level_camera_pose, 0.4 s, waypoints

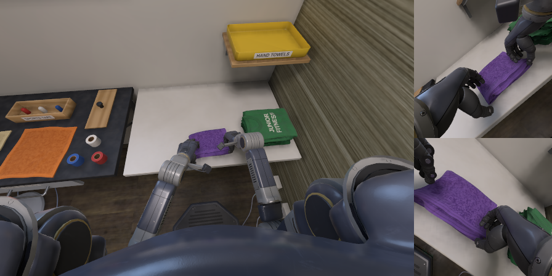R 108 682 337, -4 99 -11, -24 10 97, 31, tips 15 23 124, 21 70 125, 4 70 125, -13 71 121, -27 74 109. L -53 636 278, 13 98 16, -11 17 -98, 62, tips 15 -9 125, 21 -85 125, 4 -85 125, -12 -86 121, -28 -88 109. Base. Head -6 60. Camera 1511, 0 87 50, 100 0 0
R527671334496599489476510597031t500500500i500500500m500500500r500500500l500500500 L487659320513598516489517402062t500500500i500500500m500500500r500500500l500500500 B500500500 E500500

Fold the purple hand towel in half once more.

R526671335496599488476510597018t500507500i500492500m500493501r500492500l500493500 Ll500501500
